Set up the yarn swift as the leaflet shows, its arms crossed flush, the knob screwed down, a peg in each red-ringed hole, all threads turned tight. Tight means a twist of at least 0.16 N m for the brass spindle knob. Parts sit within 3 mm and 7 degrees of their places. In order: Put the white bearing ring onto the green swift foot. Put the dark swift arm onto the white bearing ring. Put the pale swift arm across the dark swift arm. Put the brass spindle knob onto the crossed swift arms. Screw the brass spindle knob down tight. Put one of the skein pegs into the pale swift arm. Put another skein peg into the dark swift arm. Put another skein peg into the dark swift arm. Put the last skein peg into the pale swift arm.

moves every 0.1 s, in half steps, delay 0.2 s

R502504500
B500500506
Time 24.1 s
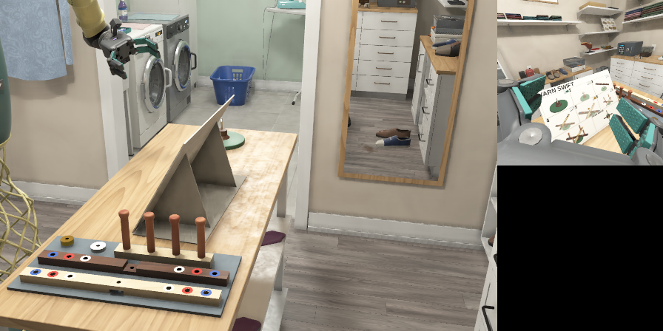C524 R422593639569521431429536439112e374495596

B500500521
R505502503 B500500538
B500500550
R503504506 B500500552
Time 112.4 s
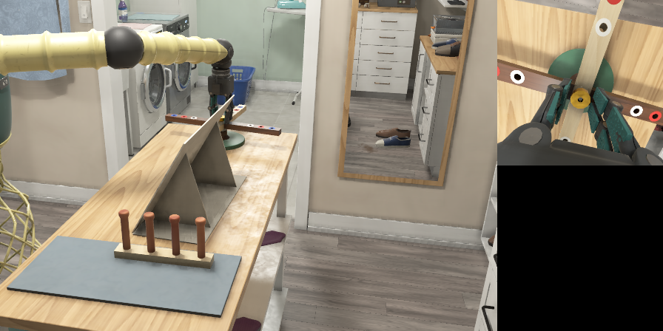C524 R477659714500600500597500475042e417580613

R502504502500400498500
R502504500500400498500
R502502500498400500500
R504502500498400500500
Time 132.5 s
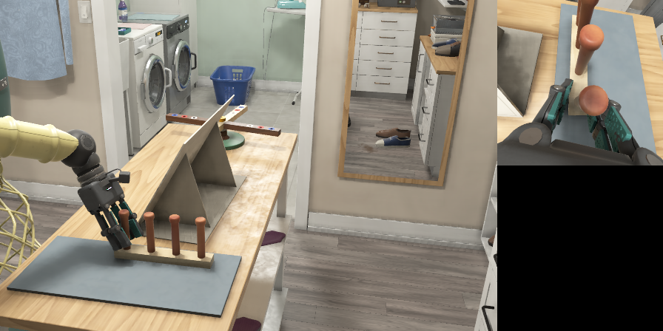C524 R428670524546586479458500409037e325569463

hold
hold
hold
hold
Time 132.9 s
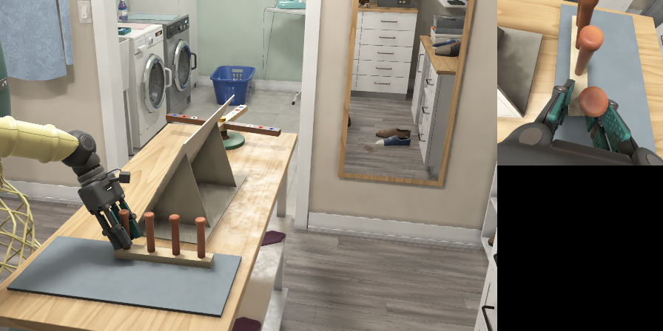C524 R428670524546586479458500409017e325569463

hold
R502476502
R502448508
R503434532500496502500
R506434562500492502500
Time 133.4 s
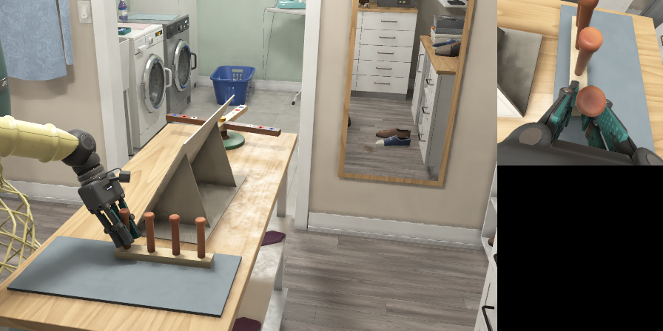C524 R428668524546586479458500409017e324569463

R511442584498490500500
R513452600498486500500e543464519
R513464604500486500500e553462528
R515474607502488500500e563456536
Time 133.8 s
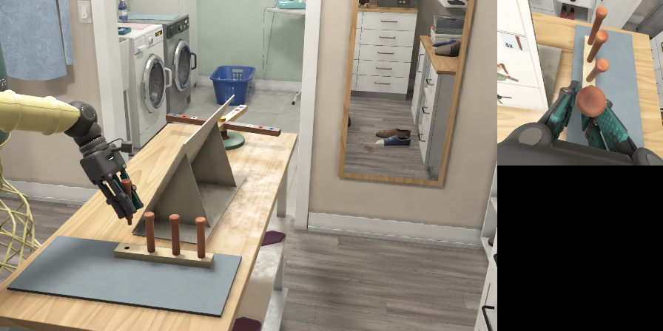C524 R429654535547586481462500407017e328562465

R519482605502490502500e571454544
R523488605502488502500e574456552
R523492607502486500500e572464554
R525492607500482500500e570468556
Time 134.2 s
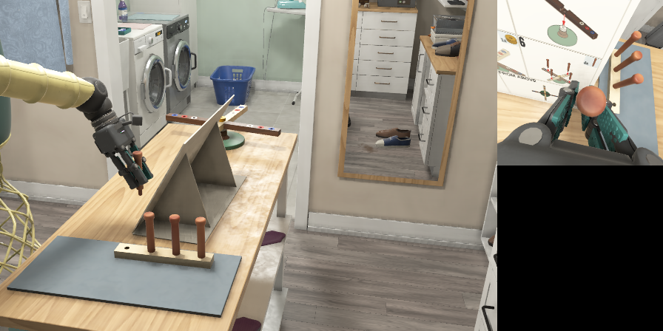C524 R432646558548586485471500404017e346550475

R525494609500480500500
R526496611502482500500
R527498609502482500500
R527500607502482500500
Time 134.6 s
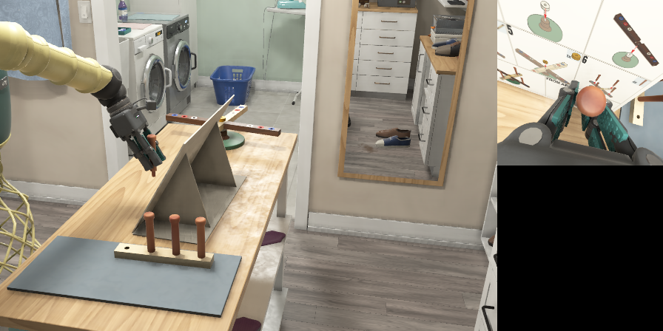C524 R437644581549587491483499401017e365542490

R527502607500484500500
R527502607500486498500
R529502607502486500500
R529502607502484500500e548498572
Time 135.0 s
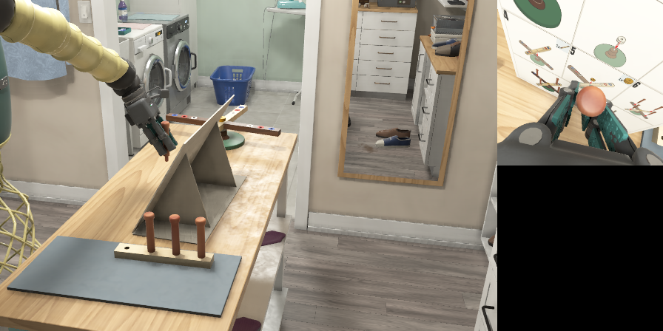C524 R444644608550587498497499400017e385537512

R529500607500484500500
R527502607500484500500
R529504607502484498500
R527504607502484498500
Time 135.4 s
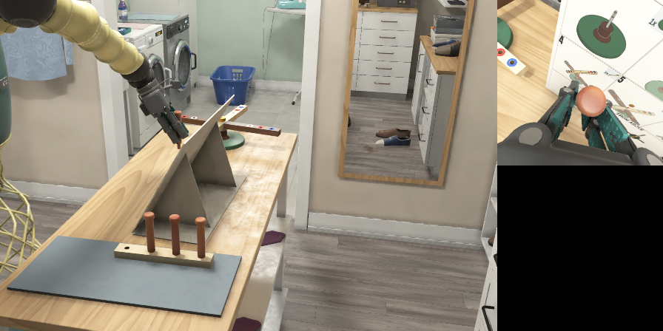C524 R450643631549587503508499400017e397537531

R527502607502484500500
R529504607500484500500
R529504607500486500500
R529504607502486498500
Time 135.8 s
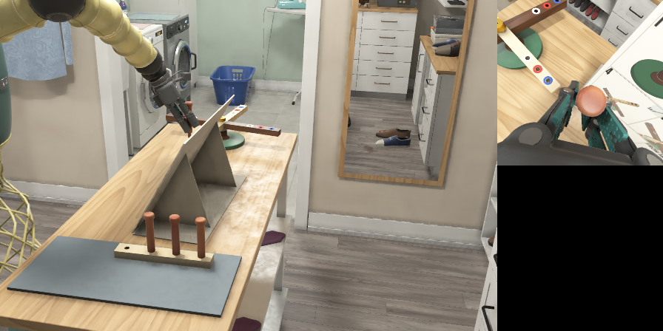C524 R455643651549587509518500402017e403537544

R529504605502486498500
R529504605500486500500e520516577
R527506605500486500500
R529506607502486498500
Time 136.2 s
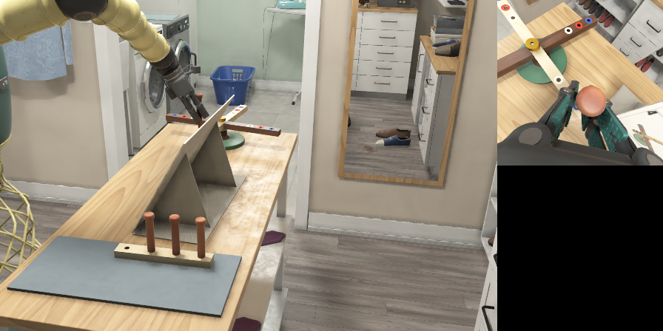C524 R461644675548587514528500404017e410540564

R529506605502484498500
R529506605500484498500
R529504605500486498500
R529506605502486500500
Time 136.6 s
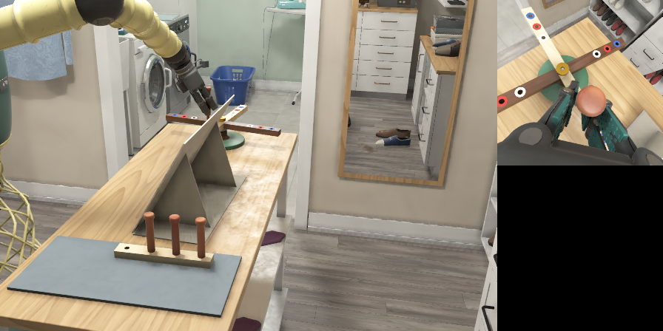C524 R467645698546587519539500408017e414546582

R529506603502486498500
R527508597500486498500
R527508585500486498500
R526508571502486498500
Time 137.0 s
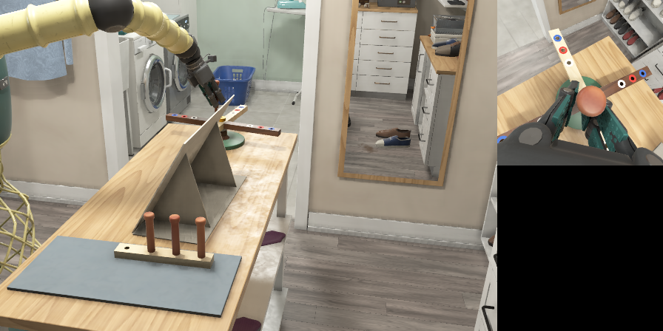C524 R473645724543587524550500413017e415555606

R524510551502486498500
R521512533500488498500
R517508519500490498500
R514508510502492500500
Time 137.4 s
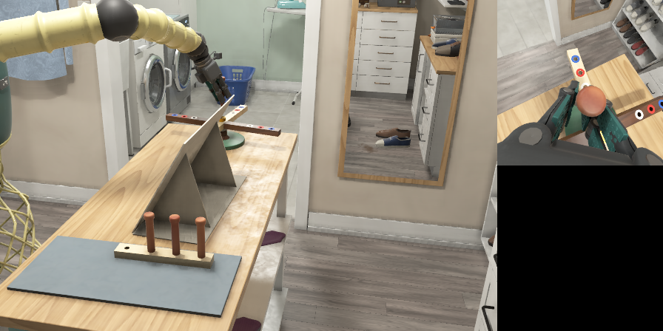C524 R478647738540587529558500419017e415563616

R510506506
R508506502500498500500
hold
hold
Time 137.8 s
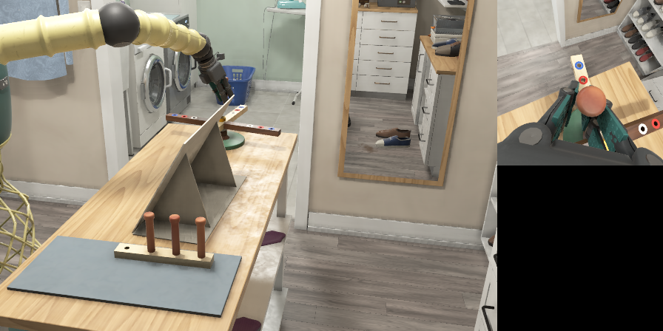C524 R479648741539587531562500422017e415565616

hold
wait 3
R502504498
hold
R502504498
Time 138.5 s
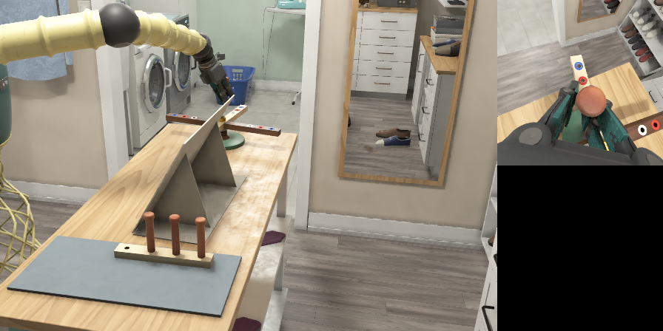C524 R480648741539587531562500422017e415565617

hold
hold
R506504502
R510504504
R516506511
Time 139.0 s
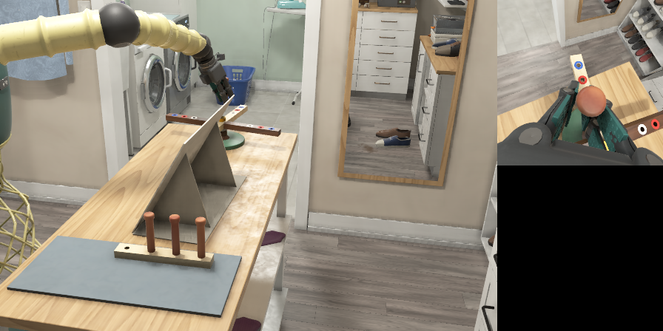C524 R480648740539587531562500422017e415565616

R523508519
R531510523
R537510525
R535510523
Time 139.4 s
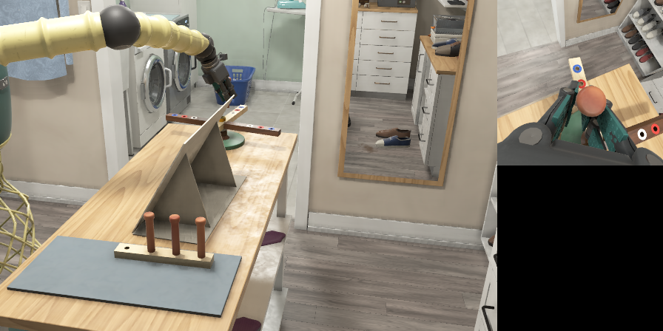C524 R483649743539587531563500422017e414569621

R527512519
R520510513
R512512506
R506516502
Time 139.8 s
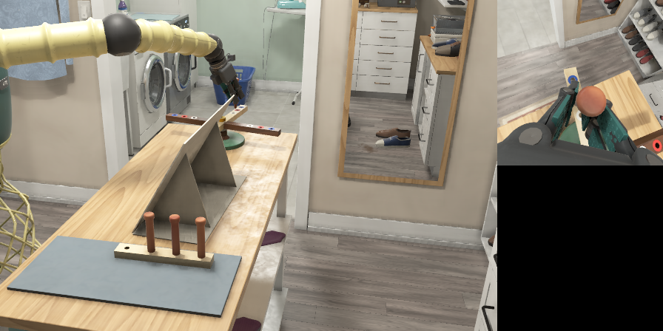C524 R490650748539587531563500422017e413575628

R504518502
R504516502
R502518502
R502522500
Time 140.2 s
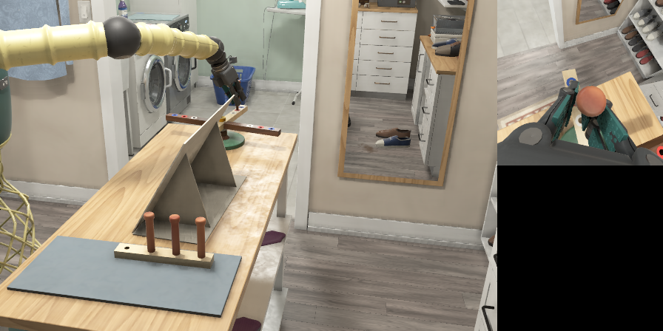C524 R491653748539587531562500422017e413576628

R502524500
R502520500
hold
hold
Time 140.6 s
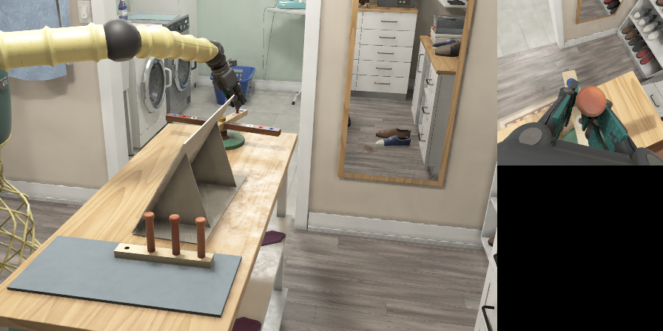C524 R491655748540586532562500422017e413578629

hold
R504504500
R504494500
R506496502
hold
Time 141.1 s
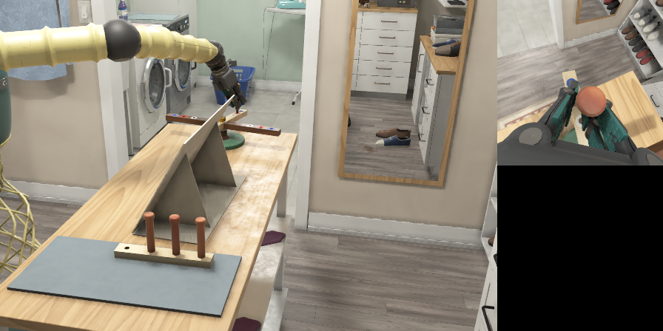C524 R491655748539586531563500422017e413577629

R502502504
R498502504
R498504500
R500504496
